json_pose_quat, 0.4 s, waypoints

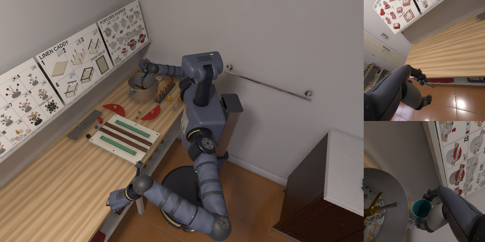R 341 -656 1053, -12 -59 -80, 73 -59 34, 46, tips 15 15 125, 24 75 125, 7 75 126, -10 43 56, -22 42 51. L 431 399 1123, 0 0 -100, -100 0 0, 33, tips 14 -23 124, 23 -70 125, 6 -71 125, -10 -40 66, -22 -39 60. Base. Camera 274 784 2090, -12 -65 -75, -99 10 7
{"right": {"position": [0.341, -0.656, 1.053], "rotation": [0.265, 0.875, 0.365, -0.177], "gripper": 0.046, "thumb": [0.015, 0.015, 0.125], "index": [0.024, 0.075, 0.125], "middle": [0.007, 0.075, 0.126], "ring": [-0.010, 0.043, 0.056], "little": [-0.022, 0.042, 0.051]}, "left": {"position": [0.431, 0.399, 1.123], "rotation": [0.000, 0.707, -0.707, -0.002], "gripper": 0.033, "thumb": [0.014, -0.023, 0.124], "index": [0.023, -0.070, 0.125], "middle": [0.006, -0.071, 0.125], "ring": [-0.010, -0.040, 0.066], "little": [-0.022, -0.039, 0.060]}, "base": [0.000, 0.000, 0.000]}

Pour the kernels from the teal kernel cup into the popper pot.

{"right": {"position": [0.337, -0.661, 1.068], "rotation": [0.184, 0.913, 0.361, -0.056], "gripper": 0.030, "thumb": [0.017, 0.033, 0.122], "index": [0.023, 0.068, 0.124], "middle": [0.006, 0.065, 0.122], "ring": [-0.010, 0.043, 0.055]}, "left": {"thumb": [0.014, -0.022, 0.124], "little": [-0.021, -0.039, 0.060]}}
